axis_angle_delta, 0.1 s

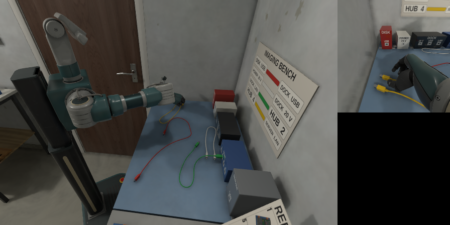R 657 94 865, 56 26 -79, 57 -81 14, 15, tips 15 26 124, 16 67 125, 6 44 75, -10 40 66, -21 39 60. Base. Camera 117 -778 1509, 37 72 -59, 89 -46 -1

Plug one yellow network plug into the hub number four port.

position: 1.4 0.6 -2.3; rotation: -0.72 -0.67 0.19 0.1; thumb: 0.0 0.0 0.0; index: 0.0 0.0 0.0; middle: 0.0 0.0 0.0; ring: 0.0 0.0 -0.1; little: 0.0 0.0 0.0
base: 0.0 0.0 0.0
